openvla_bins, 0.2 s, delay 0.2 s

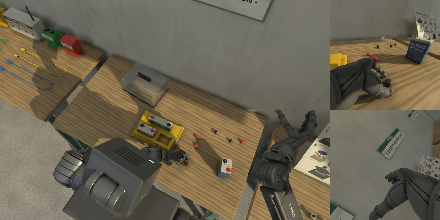R 385 9 673, 3 -92 39, 100 4 3, 81, tips 13 -10 103, 18 89 104, 3 90 105, -11 90 102, -24 88 86. L 108 277 1195, 56 72 41, -60 69 -40, 19, tips 13 -18 105, 12 -61 106, 5 -36 63, -8 -34 55, -18 -33 50. Base. Camera 1187, 0 -50 -86

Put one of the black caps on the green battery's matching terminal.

128 128 128 128 128 128 255 128 128 128 128 128 128 128 128 128 128 128 128 128 128 128 128 128 128 128 128 128 25 128 127 128 128 131 128 128 128 128 128 128 128 128 128 128 128 128 128
